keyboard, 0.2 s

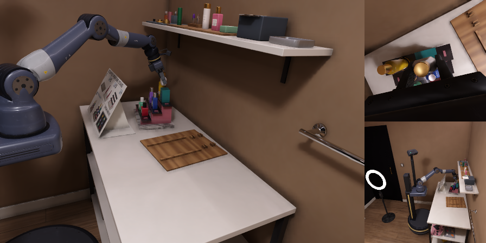R -82 352 1376, 39 91 12, 30 0 -95, 43. Base. Camera 605, 3 40 92, 100 -7 0

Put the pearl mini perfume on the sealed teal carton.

> d1 s1 x10
